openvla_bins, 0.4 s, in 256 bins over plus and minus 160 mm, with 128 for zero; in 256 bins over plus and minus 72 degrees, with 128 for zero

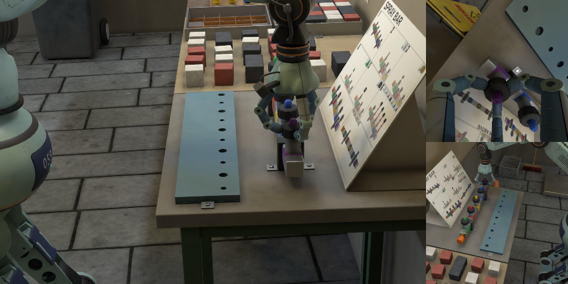R 152 -16 1345, 5 91 42, -27 -39 88, 38, tips 0 -26 132, 24 13 132, -23 14 132. Base. Camera 647, -4 -91 -41

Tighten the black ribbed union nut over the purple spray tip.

129 128 128 132 205 164 39 128 131 126 124 127 126 132 126 125 128 128 128
